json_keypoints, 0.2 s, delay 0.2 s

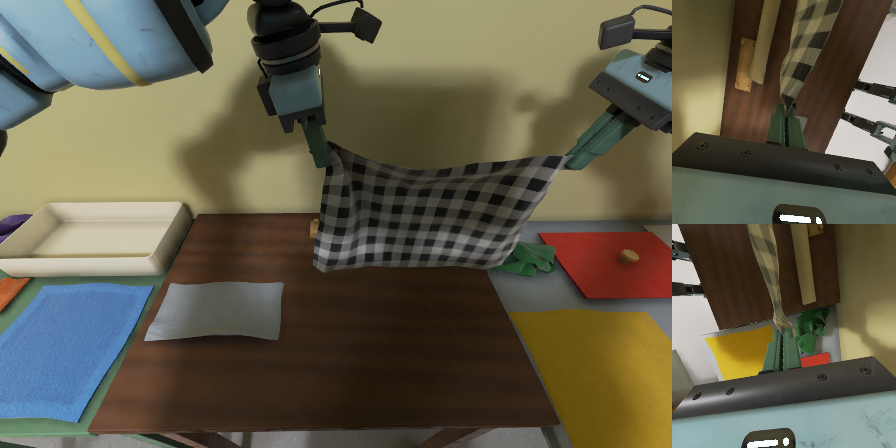R 530 -346 1129, 7 24 -97, 100 1 8, 2. L 524 20 1136, 7 -21 -98, -100 -6 -6, 2. Base. Head 0 45. Camera 186 0 1337, 71 0 -70, 0 -100 0
{"right": {"points": [521.3, -374.1, 1245.2, 518.9, -345.9, 1128.0, 540.6, -345.6, 1129.7]}, "left": {"points": [515.8, 45.1, 1252.7, 513.5, 19.4, 1135.0, 535.3, 20.7, 1136.4]}, "base": [0.0, 0.0, 0.000], "head": [0.000, 0.779]}

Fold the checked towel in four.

{"right": {"points": [518.7, -380.1, 1249.3, 518.2, -355.7, 1131.4, 538.1, -355.4, 1133.1]}, "left": {"points": [514.7, 43.3, 1247.7, 514.1, 19.3, 1129.6, 536.3, 19.4, 1131.6]}, "base": [-0.1, -0.1, 0.000]}
